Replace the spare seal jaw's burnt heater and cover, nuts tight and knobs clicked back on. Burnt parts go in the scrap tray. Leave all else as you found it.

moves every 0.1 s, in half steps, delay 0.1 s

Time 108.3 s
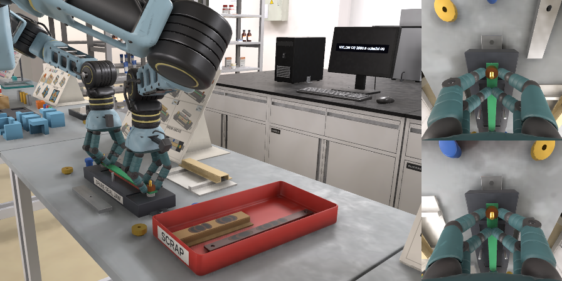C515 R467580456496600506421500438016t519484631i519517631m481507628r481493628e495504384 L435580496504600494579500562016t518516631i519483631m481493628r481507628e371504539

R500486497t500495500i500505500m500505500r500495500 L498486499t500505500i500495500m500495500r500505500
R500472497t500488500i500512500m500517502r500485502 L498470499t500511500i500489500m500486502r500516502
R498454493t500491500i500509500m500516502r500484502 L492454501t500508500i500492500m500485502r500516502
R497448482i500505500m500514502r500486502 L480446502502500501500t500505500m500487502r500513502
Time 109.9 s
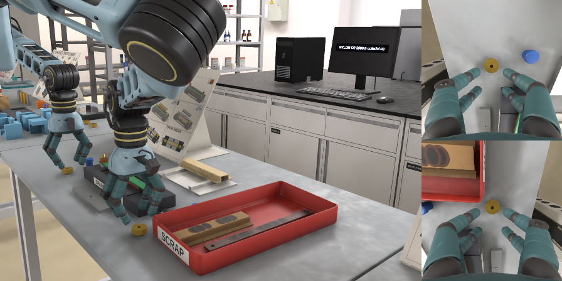C515 R466584427500600500422500438037t519473631i519527631m481526631r481474631e492499361 L408584502500600500578500562036t518526631i519474631m481474631r481527631e349500542

L498504499
hold
hold
hold
R500514500 L497514500
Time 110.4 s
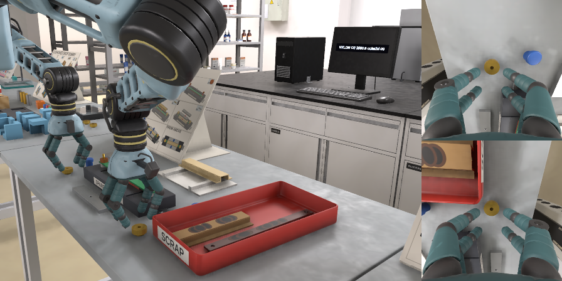C515 R466584426500600500422500438037t519473631i519527631m481526631r481474631e493499362 L407585502500600500578500562036t518526631i519474631m481474631r481527631e349500542

R497528500 L497526500
R497532500 L497532500
R497526500 L497526500
R498516499
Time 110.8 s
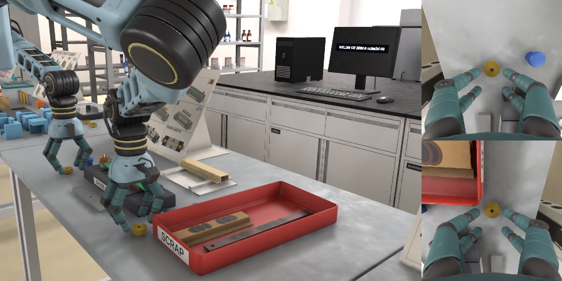C515 R466588427500600500422500438037t519473631i519527631m481526631r481474631e492501363 L407588502500600500578500562036t518526631i519474631m481474631r481527631e350502541

L498508499
hold
hold
hold
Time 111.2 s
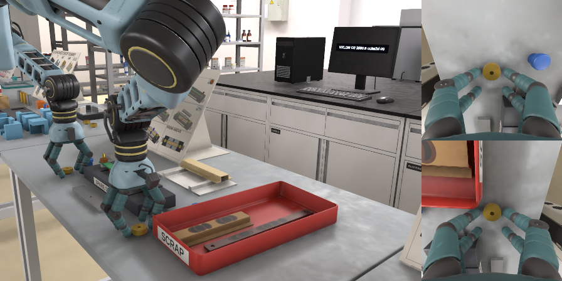C515 R466590427500600500422500438037t519473631i519527631m481526631r481474631e492501363 L407590502500600500578500562036t518526631i519474631m481474631r481527631e350502541

hold
Rt500505500i500495500m500496501r500504501 L498498499500502500500t500491500i500510500m500509500r500490500
R497500497500502500500 Lt500497499i500505499m500505499r500495499
Rt500506500i500495500m500495500r500504500 Lt500497500i500503500m500503500r500497500
Rt500506500i500495500m500494500r500506500 Lm500504500r500496500
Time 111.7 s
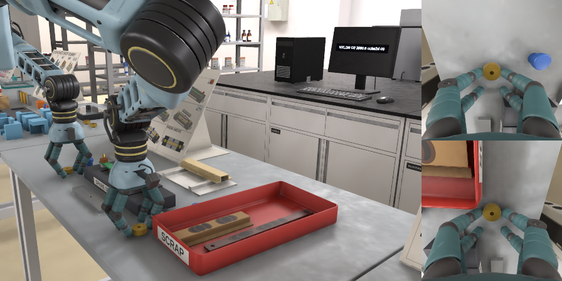C515 R465590426500600500421500438029t519477631i519523631m481523631r481477631e492501363 L407590502500600500579500562027t518522630i519478631m481479630r481521630e350502541

Rt500505500i500495500m500494500r500506500 Lt500502501m500503501r500497501
Rt500503499i500496499m500496499r500504499 Lr500496501
Rt500506497i500489496m500491496r500509496 Lt500498500i500503500m500502500r500498500
Rt500511495i500482493m500486494r500514494 Lt500492498i500511497m500508497r500492497
